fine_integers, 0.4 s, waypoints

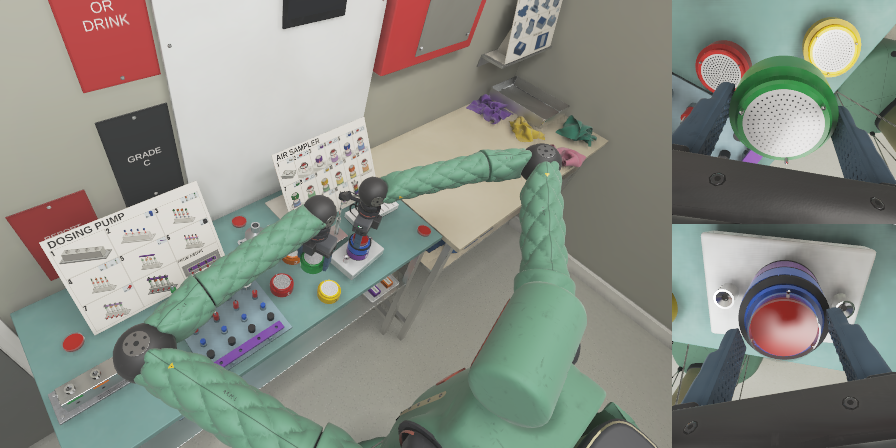R 650 -255 119, 0 0 -100, 42 -91 0, 66. L 643 -42 170, 0 0 -100, -94 -35 0, 76. Base. Camera 130 460 1152, 44 -49 -75, -64 -76 12
65021,-25546,11911,-30649,-6793,14,6587,64285,-4215,16984,25815,-17902,63,7550,0,0,0

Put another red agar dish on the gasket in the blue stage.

65300,-26103,15635,-30967,-5367,146,6587,64293,-4204,17027,25819,-17903,58,6817,2,-5,1
